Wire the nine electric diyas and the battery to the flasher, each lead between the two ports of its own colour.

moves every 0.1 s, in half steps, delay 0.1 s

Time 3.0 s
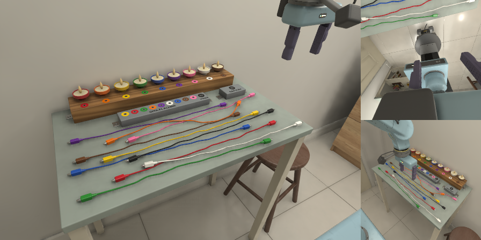C537 R553541357500600499589500546072e591447298

hold
B505500500
B517500500
B529500500
B526500500
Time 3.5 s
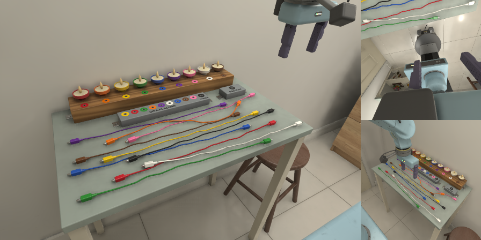C537 R550540363500600500589500546072e588447304

hold
hold
hold
hold
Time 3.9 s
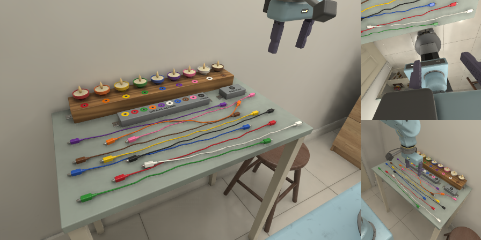C537 R549540366500600499589500546072e587447307

hold
hold
hold
hold
R500506500
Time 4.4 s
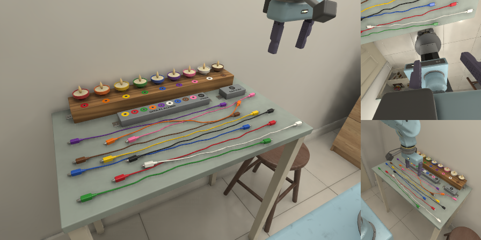C537 R549541366500600499589500546072e587447307

R500516500e500516500
R500528500e501532498
R500540500e501542498
R500548500e499542502
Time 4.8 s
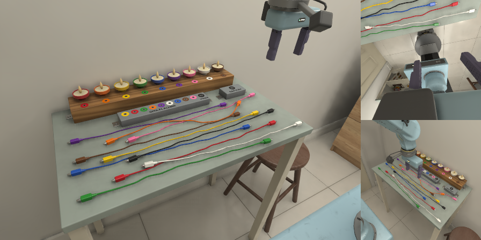C537 R549547366500600499589500546072e587453307

R500552500e499542504
R500548500e499542504
R500542500e500540500
R500538500e501540498
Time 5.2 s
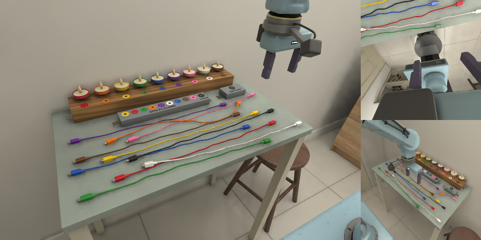C537 R549557366500600499589500546072e586462308

R500538500e501540498
R500540500e500542500
R500542500e500542500
R500540500e500540500
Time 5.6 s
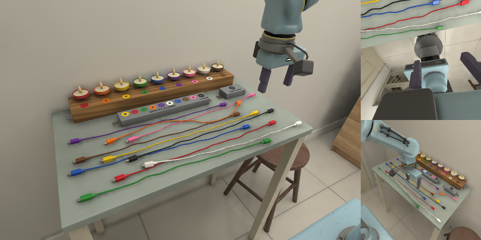C537 R549566366500600499589500546072e586471307

R500540500e500540500
R500538500e500540500
R500538500e501540498
R500540500e501542498
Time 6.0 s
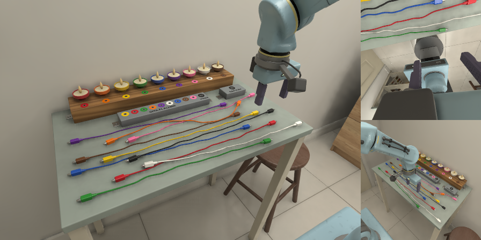C537 R549574366500600499589500546072e586478307

R500540500e501542498
R500534500e501540496
R500522500e504534495
R500510500
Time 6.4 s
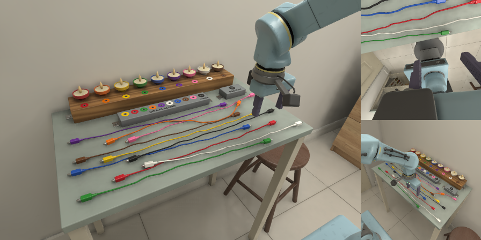C537 R549582366500600499589500546072e587488307

hold
hold
hold
hold
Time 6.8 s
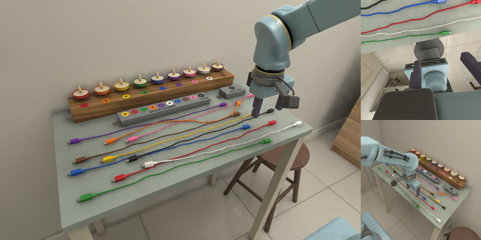C537 R549582366500600499589500546072e587489307

R486502499495508502460
R467502496488518504460
R446502494483526504460
R434502494478534507460
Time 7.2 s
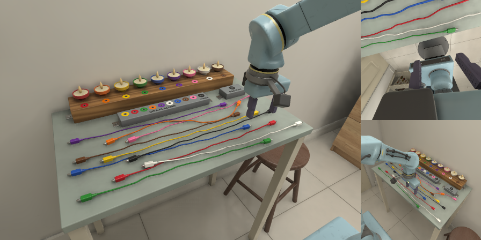C537 R543582365498600492593505535051e584490311

R422504496473540509467
R418506496471544508500
R417508493471544508500
R417508493472544511500
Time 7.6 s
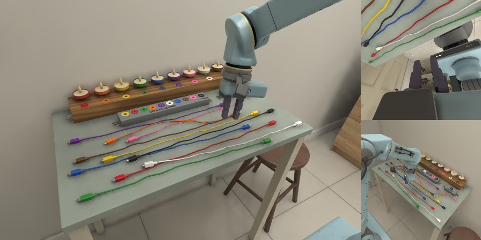C537 R525583364487596474599514502018e576494321

R418510496472544511500
R418512496471544508500
R418516496470544510500
R420518495472544511500
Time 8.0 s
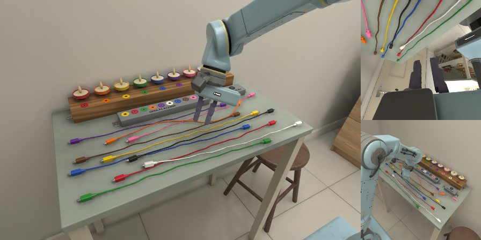C537 R509585363473589463594517470018e570497327

R422520496472544511500
R422522496473544509500
R424528496471546508500
R427532495470546510500
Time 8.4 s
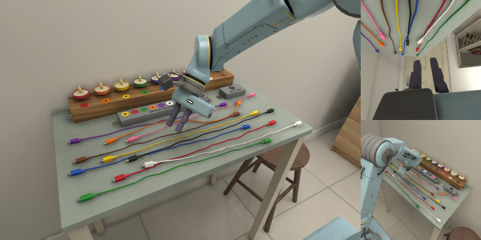C537 R490591361452576457575511435018e561504335

R433536495472544511500
R440540494476540508500
R453540493483530506500
R469536497492516505500
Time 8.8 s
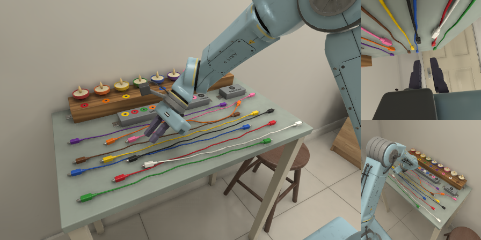C537 R477599360436566460553500415018e555510340

R484528498497508503500
R493522497500502500500
R497512497
R498504499
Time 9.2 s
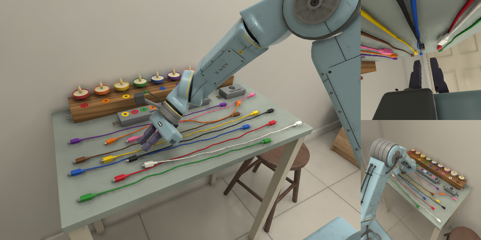C537 R475604359434565462550500413018e553512342

hold
hold
R502490490500502500500
R503478475500504500500
R506470457500506500500
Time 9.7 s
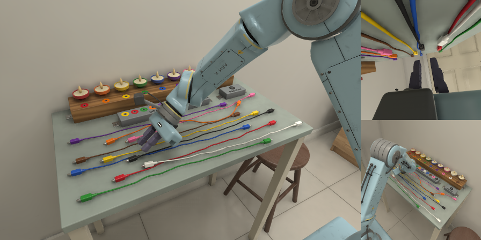C537 R475602358434564462549500413018e554510340

R507466443500508500500
R510464420500510500500
R513468400500512500500
R516480388500514500500
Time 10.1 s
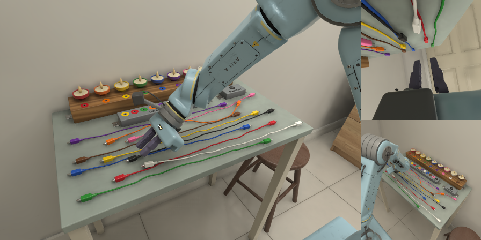C537 R476596346432564466544500410018e557504331

R514496387500514500500
R509516400500512500500
R505530420499510502500
R501536449500508500500
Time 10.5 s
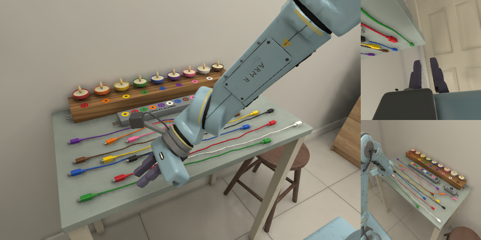C537 R479595323429565473535500406018e562497317

R497536469
R495528485500502500500
R496522494
hold
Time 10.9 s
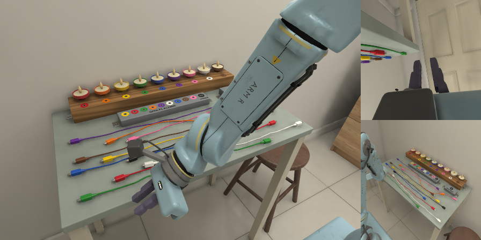C537 R479602315428565476532500405018e556499315

hold
hold
hold
R499490513500498500500
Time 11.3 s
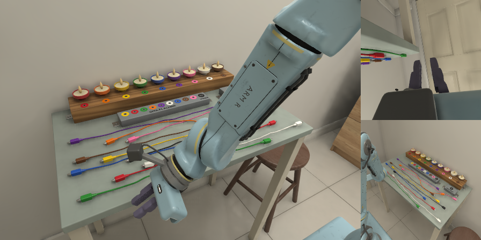C537 R478603314427565476531500405018e555499316

R499480525500496500500
R497470542500494500500
R497466559500490500500
R497466580498488499500
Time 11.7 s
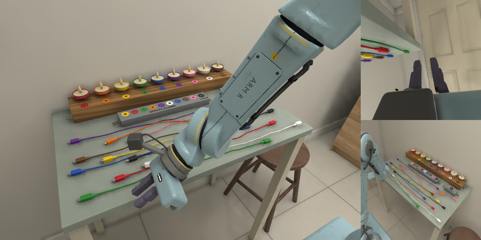C537 R478599321428564473535500406018e559498319

R497470595498488499500
R496482606500486500500
R494494614500484500500
R494512605500486500500
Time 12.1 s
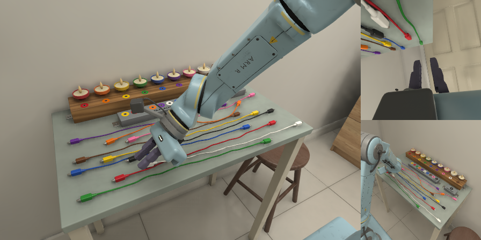C537 R477593339431564467543500410018e560501327

R492528587500488500500
R492536559500492500500
R491538535502496501500
R492532514502498501500
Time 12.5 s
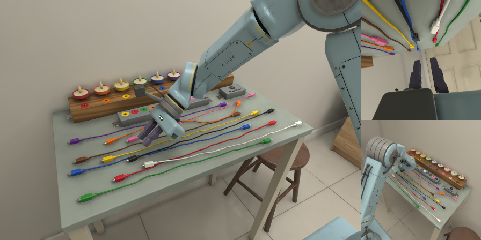C537 R475599359434564461551499414018e555511342

R494526504
R498514499
hold
R500500500
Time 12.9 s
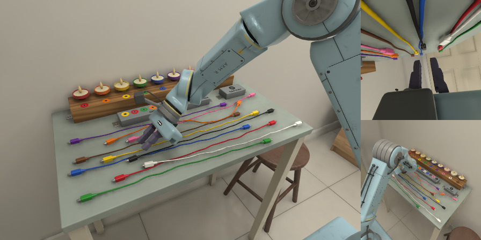C537 R474603360434564461551500414018e554513344

hold
R498502499
R490508494
R478516485
R474522484
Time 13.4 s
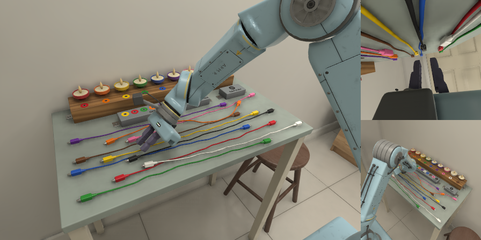C537 R472605359434564461551500414018e552514344

R477524487
R484522492
R490520492
R495514496
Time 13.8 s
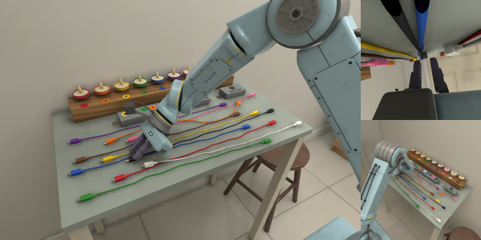C537 R468610357434564461551500414018e549517345

R496510499
R498506499
hold
hold
R500502500500500500482
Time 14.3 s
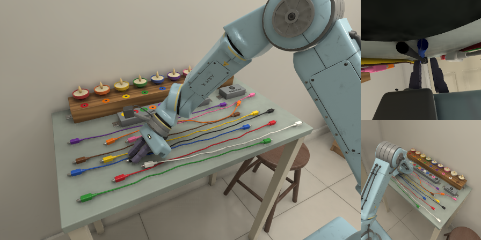C537 R468611356434564461551500414018e548518346

hold
hold
hold
hold
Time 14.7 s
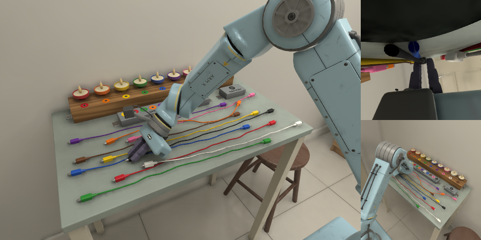C537 R468611356434564461551500414011e548518346

hold
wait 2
R500486500501500498500
R501470503503500497500
R508452507511498489500
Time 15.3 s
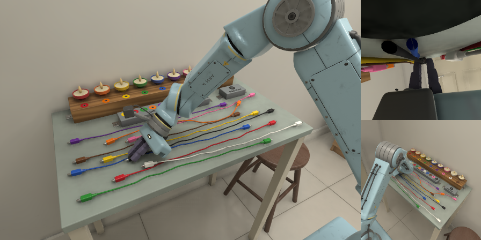C537 R468609356435565461551500414011e548516344

R514438518519494479500
R526426534526490472500
R540424552533488466500
R552434570535488464500
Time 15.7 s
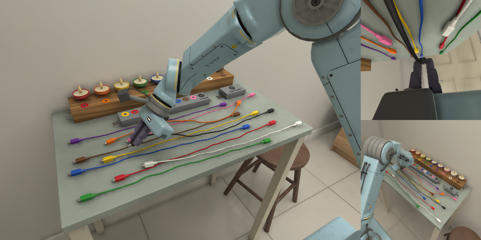C537 R471598360446577467555504417011e550510335

R561446581538488463500
R565462587536490462500
R566468590537488461500
R564478594537488461500
